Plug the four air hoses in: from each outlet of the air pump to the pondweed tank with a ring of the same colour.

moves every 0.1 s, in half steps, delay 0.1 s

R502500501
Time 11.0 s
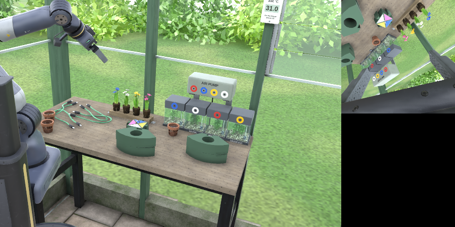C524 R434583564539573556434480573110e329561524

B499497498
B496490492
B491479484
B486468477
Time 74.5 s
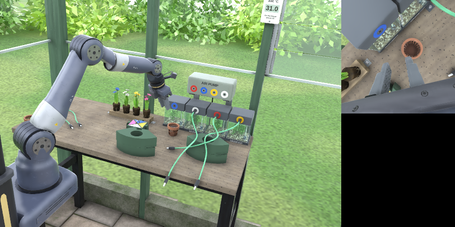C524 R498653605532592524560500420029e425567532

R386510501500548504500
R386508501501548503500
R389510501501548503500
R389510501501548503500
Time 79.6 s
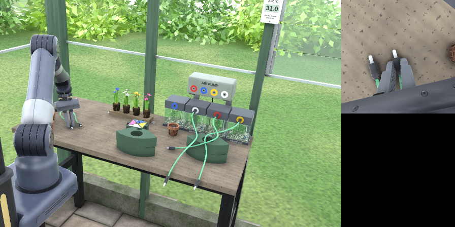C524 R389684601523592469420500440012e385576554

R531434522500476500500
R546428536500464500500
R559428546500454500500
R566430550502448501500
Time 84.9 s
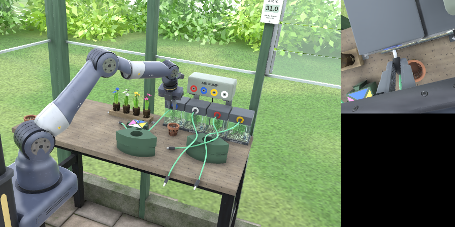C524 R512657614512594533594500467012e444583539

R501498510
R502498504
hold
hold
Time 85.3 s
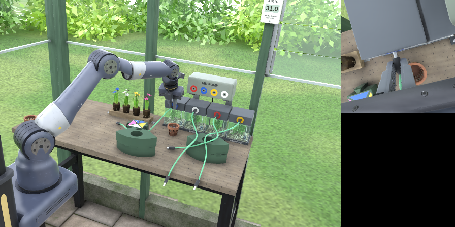C524 R512657615512594533594500467012e444584540

hold
hold
hold
hold
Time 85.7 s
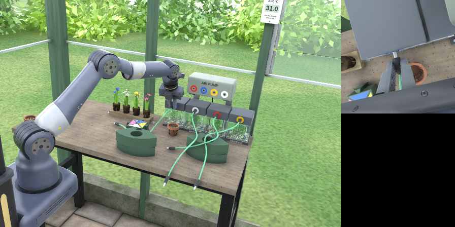C524 R512657615512594533594500467012e444584540

hold
hold
hold
hold
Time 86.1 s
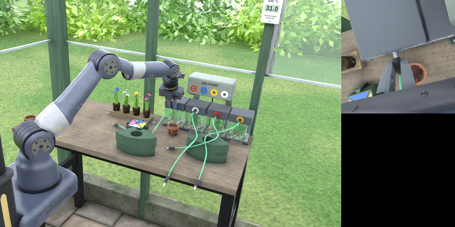C524 R512657615512594533594500467012e444584540

hold
hold
hold
hold
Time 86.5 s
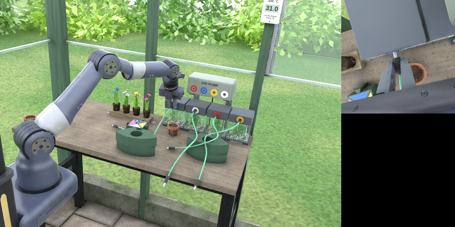C524 R512657615512594533594500467012e444584540

hold
R502498508
R506498517503500499500
R508498523
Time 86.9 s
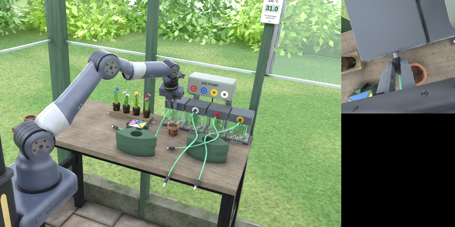C524 R513657616511594533594500467012e445585541

R507498525505500499500
R509498528506500497500
R509498528506500497500
R509498528
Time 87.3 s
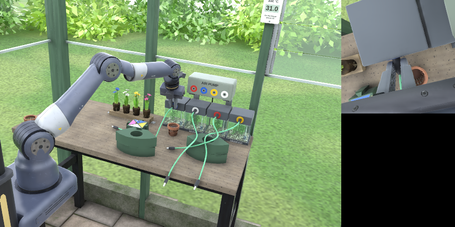C524 R513657618511594533594501467012e446588542

hold
R509498528507500495500
hold
R508498526
R505498519
R503498511505500496500
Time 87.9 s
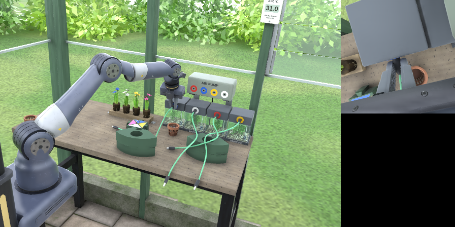C524 R513657618511594532594501467012e446588542

R499498502
R498498496501500498500
R496498495
hold
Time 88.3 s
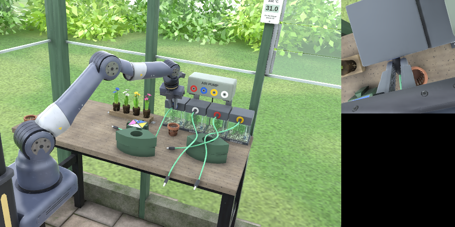C524 R513657618512594533594499467012e445586541

hold
R498498496499498502517
hold
hold
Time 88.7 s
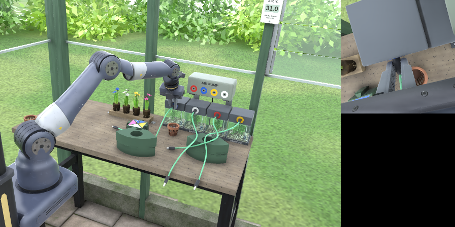C524 R513657617512594533594500467022e445586541

hold
R498496496
R493480492
R488464484500494500500
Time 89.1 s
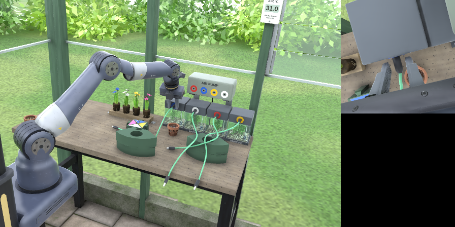C524 R512656617511594533595500467029e445585540

R469462470498478499500
R448468458497462501500
R434476455495450501500
R429488455493444500500
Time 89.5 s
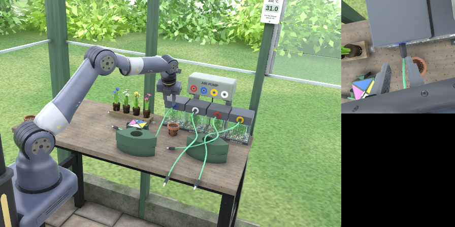C524 R505649610505594533599500487029e439576534

R428496456493442500500
R428496456496442500500
R431496456494442499500
R429494455494442499500
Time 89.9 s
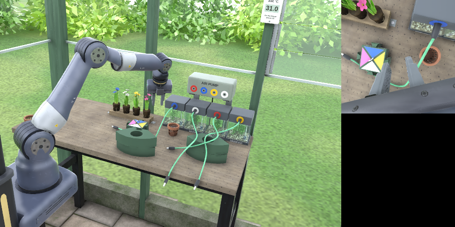C524 R490648601492596528596499529029e433569529

R432496454492444498500
R435498453493444496500
R435502453492444493500
R434502455491444492500
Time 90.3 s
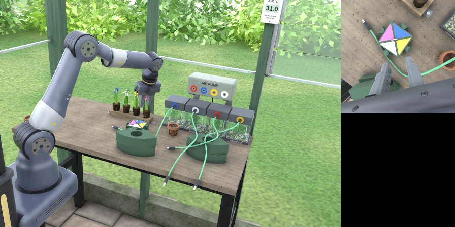C524 R475648591484597518575500566029e425564524

R435502456492444491500
R436502454493442492500
R436502454494442490500
R440504456495444488500
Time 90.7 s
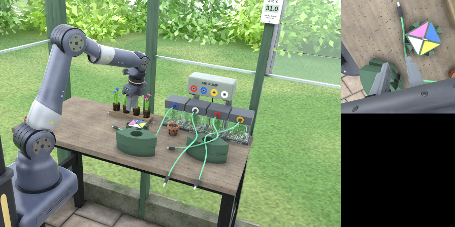C524 R461648581486599506540500592029e415558518

R439504458496444486500
R439504458498446487500
R439504458498444487500
R441504459500446488500
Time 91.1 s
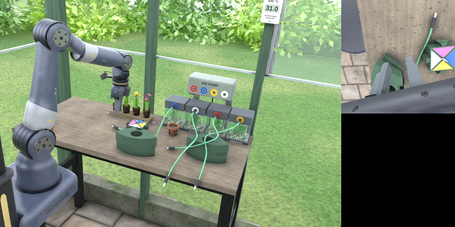C524 R448649572495600500499500600029e404554509

R440502461503444488500
R440502461503444488500
R440504461504446489500
R441504462506446490500
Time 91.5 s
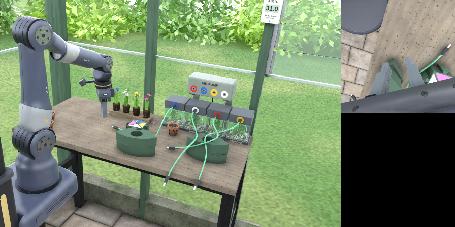C524 R435650564504600501458500591029e394552495

R442502464508446491500
R446502469507452492500
R460502477505464496500
R475502483502476497500
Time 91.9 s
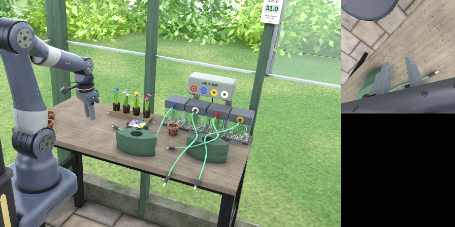C524 R423651556509599509428500569029e388553481

R488500493501488498500
R497500498
hold
hold
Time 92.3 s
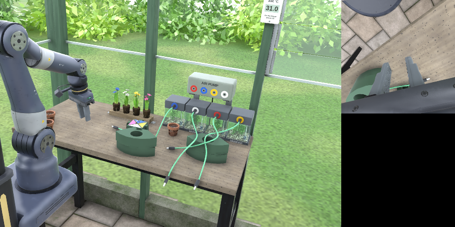C524 R420651555509599511422501563029e387553479

hold
hold
R502500501
R503500502
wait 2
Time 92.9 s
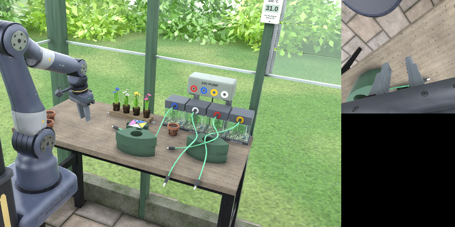C524 R421651555509599511422500563029e388553479

hold
B500498500
B499491500
B498480500
R504500498 B497469501
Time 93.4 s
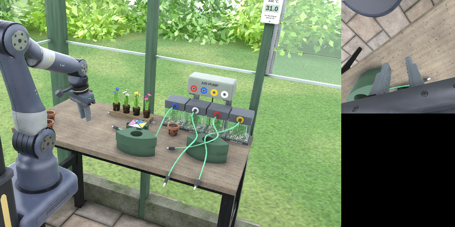C524 R422651554509599511422501563029e391553478

B496461501
B495453500
B495446500
B495440501
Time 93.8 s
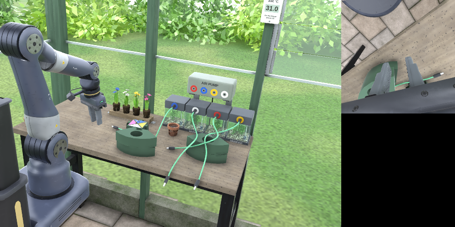C524 R439651546509599511422501563029e409553469

B494436501
B493433501
B493432501
B494433501
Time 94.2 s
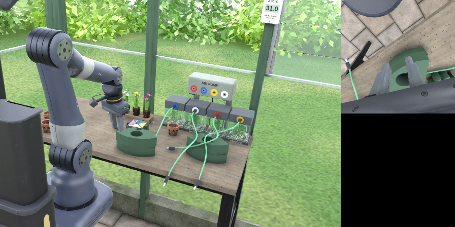C524 R465651535509599511422501563029e436553457

B494436501
B494439501
B494445500
B495452500
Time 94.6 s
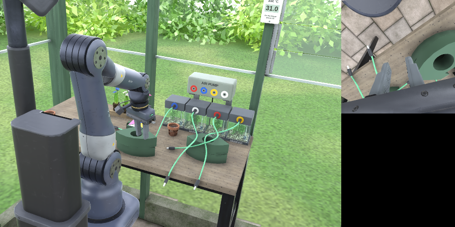C524 R490651523509599511422500562029e460553446

B496460501
B497468501
B498477500
B499488500
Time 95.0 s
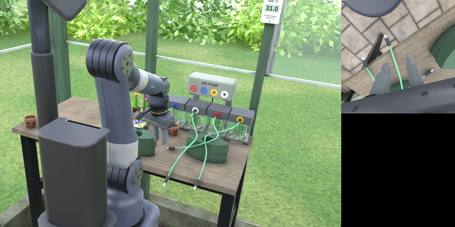C524 R505651516509599511422500562029e473553440

hold
hold
hold
hold
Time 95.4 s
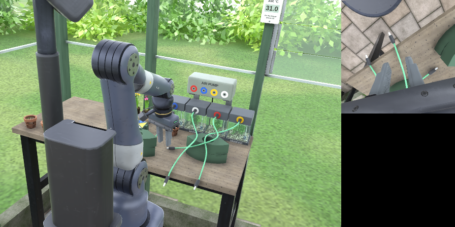C524 R506651516509599511422500562029e474553440

hold
R498510499494500506500
R494522499486500513500
R488542500477500519500
R486558501475500520500
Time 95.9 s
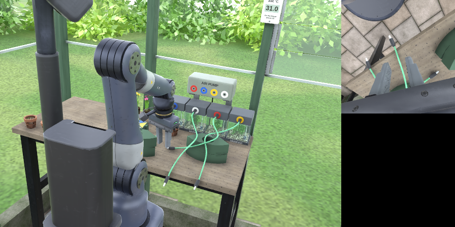C524 R505654516503600504422500562029e477552449

R493568505496500502500
R500566507521500484500
R501548505525500480500
R501528505520500486500
